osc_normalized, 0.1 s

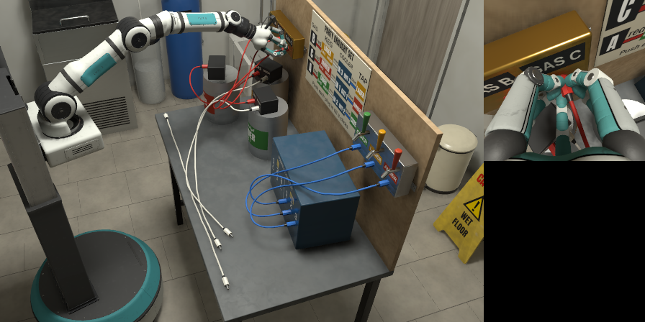R 972 -81 411, 77 -38 -51, -60 -16 -78, 17, tips 0 -12 142, 14 -4 144, 14 13 145, -14 11 145, -12 -4 143. Base. Camera -143 -1522 1452, 39 62 -68, 85 -53 0

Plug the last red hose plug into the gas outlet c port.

[-0.028, 0.009, 0.000, 0.000, 0.000, 0.000, 0.80, 0.000, 0.000, 0.000, 0.000, 0.000, 0.000, 0.007, 0.003, -0.001, 0.000, 0.000, 0.000, 0.000, 0.000, 0.000, 0.000, 0.000, 0.000]
